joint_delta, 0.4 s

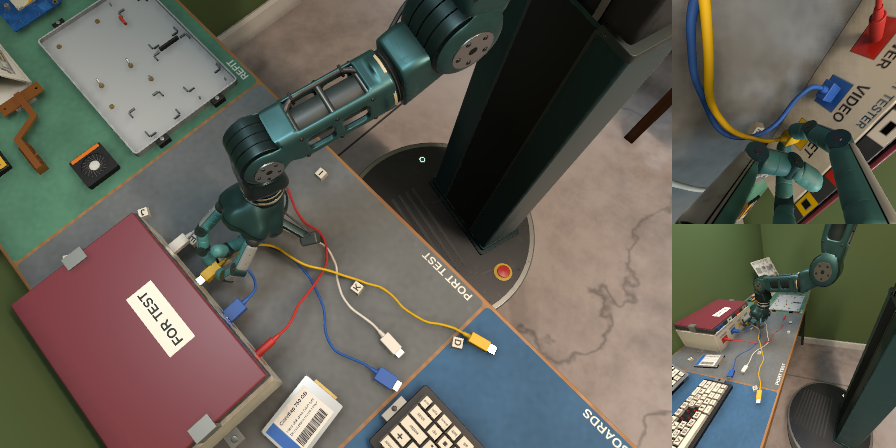R joints 2 4 79 1 -77 -15, 507 15 841, 71 16 -69, 67 15 72, 23, tips 0 29 107, 13 8 151, -13 7 151. Torso joints 823. Base. Camera 444 300 1594, -15 -31 -94, -87 50 -3

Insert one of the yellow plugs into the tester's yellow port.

R501511487503501498497t500500500i475486482m523486483
